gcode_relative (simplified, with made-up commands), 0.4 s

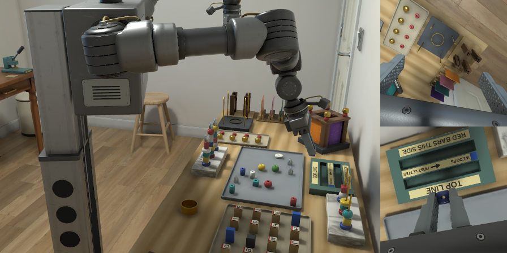R 629 -91 97, 38 -15 -91, -37 -93 0, 17. L 447 380 333, 0 0 -100, 0 100 0, 110. Camera 200 -1146 592, 6 93 -36, 100 -6 0

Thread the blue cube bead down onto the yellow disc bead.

T1 G91 G1 X7.7 Y-82.3 Z40.8 A0.2 B0.1 C0.8 S11.5
